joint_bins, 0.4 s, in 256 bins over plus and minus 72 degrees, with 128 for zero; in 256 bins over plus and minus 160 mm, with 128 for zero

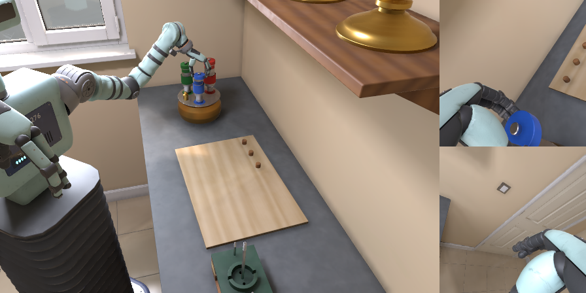R joints 124 67 -70 69 135 -121 73, 496 -261 632, 0 0 -100, 100 0 0, 81, tips 13 -10 103, 18 89 104, 3 90 105. L joints -6 55 69 90 97 -125 26, 217 713 274, 1 -1 -100, -91 -42 0, 40, tips 13 -11 105, 20 -64 105, 5 -64 106. Torso joints 353. Base. Camera 841 -446 920, -33 71 -62, 91 42 0

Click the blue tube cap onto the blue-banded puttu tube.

128 128 128 128 128 128 128 255 128 128 128 128 128 128 128 128 128 129 131 135 113 121 131 115 80 128 128 128 128 128 128 128 128 128 128 128 128 128
